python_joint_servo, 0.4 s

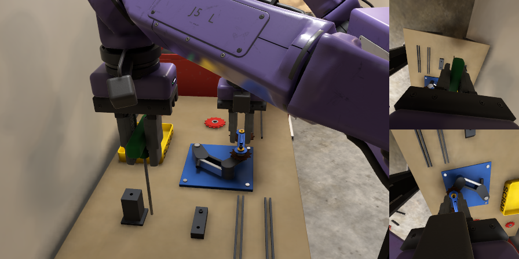R joints 140 21 55 120 -31 -71 14, 371 -43 106, 0 1 -100, 98 -19 0, 20. L joints 119 38 78 82 -25 -124 -13, 542 191 232, 0 0 -100, 98 -18 0, 21. Torso joints 691. Base. Camera 479 593 506, -2 -86 -51, -100 4 -3
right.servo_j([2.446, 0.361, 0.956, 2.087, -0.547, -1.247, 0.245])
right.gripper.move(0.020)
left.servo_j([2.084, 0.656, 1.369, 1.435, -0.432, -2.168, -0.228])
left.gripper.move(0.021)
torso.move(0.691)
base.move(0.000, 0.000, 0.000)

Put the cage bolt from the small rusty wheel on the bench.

right.servo_j([2.454, 0.373, 0.950, 2.106, -0.545, -1.251, 0.246])
left.gripper.move(0.000)
